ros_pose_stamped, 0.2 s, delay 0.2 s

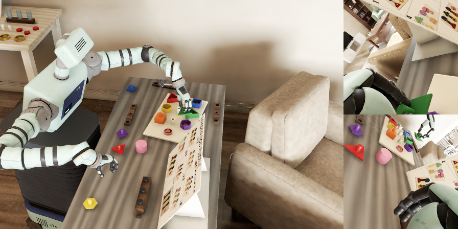R 479 -317 128, 0 1 -100, 50 87 1, 32, tips 13 17 104, 18 61 105, 3 62 105. L 649 175 133, 0 -1 -100, -87 49 0, 9, tips 13 -28 104, 17 -49 105, 3 -50 105. Base. Camera 1057 -1238 1260, -25 74 -62, 95 32 1
right_pose: {position: {x: 0.4788, y: -0.3173, z: 0.1281}, orientation: {x: -0.256, y: -0.967, z: -0.003, w: 0.002}}
right_gripper: {position: 0.0316}
right_thumb: {thumb_x: 0.0127, thumb_y: 0.0174, thumb_z: 0.1041}
right_index: {index_x: 0.0179, index_y: 0.0613, index_z: 0.1051}
right_middle: {middle_x: 0.0033, middle_y: 0.0618, middle_z: 0.1051}
left_pose: {position: {x: 0.6486, y: 0.1753, z: 0.1329}, orientation: {x: 0.507, y: -0.862, z: 0.004, w: 0.002}}
left_gripper: {position: 0.0088}
left_thumb: {thumb_x: 0.0129, thumb_y: -0.0278, thumb_z: 0.1039}
left_index: {index_x: 0.0173, index_y: -0.0487, index_z: 0.1051}
left_middle: {middle_x: 0.0032, middle_y: -0.0497, middle_z: 0.1048}
base: {forward: 0.0000, left: 0.0000, turn_left: 0.000}

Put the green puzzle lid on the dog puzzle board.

right_gripper: {position: 0.0317}
right_thumb: {thumb_x: 0.0129, thumb_y: 0.0176, thumb_z: 0.1043}
right_index: {index_x: 0.0179, index_y: 0.0604, index_z: 0.1047}
right_middle: {middle_x: 0.0033, middle_y: 0.0611, middle_z: 0.1046}
left_pose: {position: {x: 0.6590, y: 0.2683, z: 0.1068}, orientation: {x: 0.496, y: -0.868, z: 0.002, w: 0.000}}
left_gripper: {position: 0.0000}
left_thumb: {thumb_x: 0.0139, thumb_y: -0.0373, thumb_z: 0.1010}
left_index: {index_x: 0.0169, index_y: -0.0417, index_z: 0.1027}
left_middle: {middle_x: 0.0034, middle_y: -0.0470, middle_z: 0.1035}
